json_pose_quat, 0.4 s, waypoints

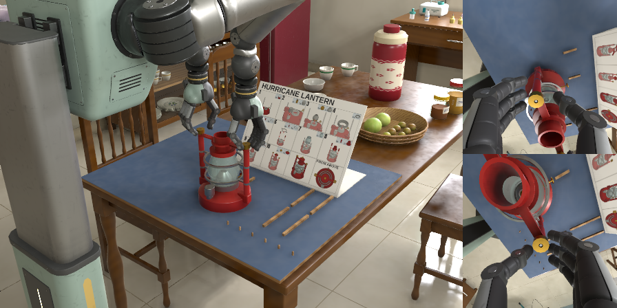R 461 -106 235, 0 0 -100, 92 -40 0, 23, tips 0 -20 145, 23 21 148, 0 21 148, -23 20 147. L 474 88 235, 0 0 -100, 92 -39 0, 42, tips 0 31 145, 23 -28 147, 0 -29 146, -23 -28 146. Base. Camera -575 -951 863, 68 59 -44, 65 -76 -3
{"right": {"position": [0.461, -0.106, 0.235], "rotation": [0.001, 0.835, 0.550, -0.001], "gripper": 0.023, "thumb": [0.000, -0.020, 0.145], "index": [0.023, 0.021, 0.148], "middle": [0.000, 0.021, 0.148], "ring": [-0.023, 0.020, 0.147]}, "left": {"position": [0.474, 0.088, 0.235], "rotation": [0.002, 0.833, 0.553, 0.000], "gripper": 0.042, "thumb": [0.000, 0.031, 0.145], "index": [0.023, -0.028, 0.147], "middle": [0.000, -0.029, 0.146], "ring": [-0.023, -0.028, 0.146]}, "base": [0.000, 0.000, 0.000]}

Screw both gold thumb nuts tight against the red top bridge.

{"right": {"rotation": [0.001, 0.836, 0.549, -0.001], "gripper": 0.000, "thumb": [0.000, 0.001, 0.143], "index": [0.023, 0.003, 0.145], "middle": [0.000, 0.001, 0.145], "ring": [-0.023, 0.008, 0.147]}, "left": {"rotation": [0.002, 0.834, 0.552, 0.000], "thumb": [0.000, 0.030, 0.145], "middle": [0.000, -0.029, 0.147], "ring": [-0.023, -0.029, 0.146]}}
